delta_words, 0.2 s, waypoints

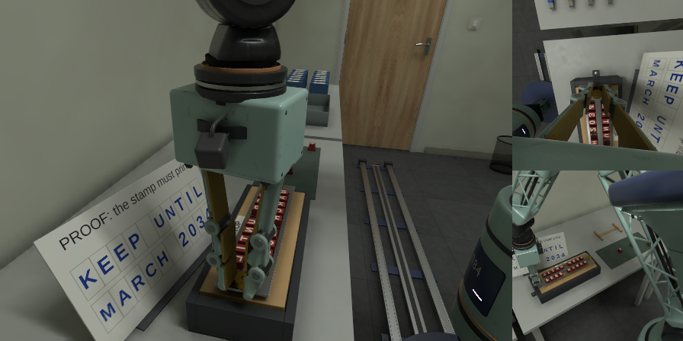R -13 305 321, 0 100 0, -91 0 41, 24. Base. Camera 413, 1 43 90, 100 -3 0

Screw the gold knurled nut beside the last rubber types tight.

R right 1 away 1 cw 1 close 8 B500500500
